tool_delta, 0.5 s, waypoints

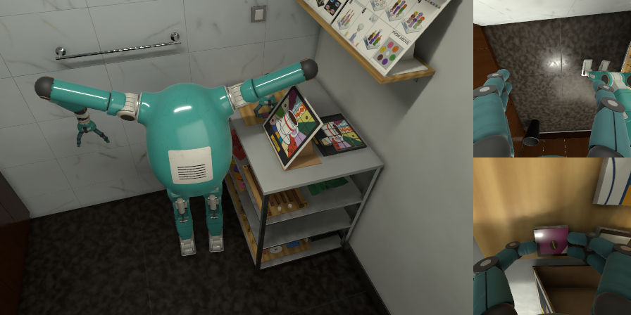R 173 1233 1508, -1 100 1, 96 0 29, 42, tips 0 -31 130, 12 29 130, -12 29 130. L -763 1298 1356, 0 100 0, 99 0 15, 126, tips 0 75 145, 12 -74 147, -12 -74 147. Base. Camera 2109, 1 72 69, 100 -1 0

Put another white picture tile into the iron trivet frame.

R504505479500500505485t500504499i500496499m500496499 L500500500 B500500500
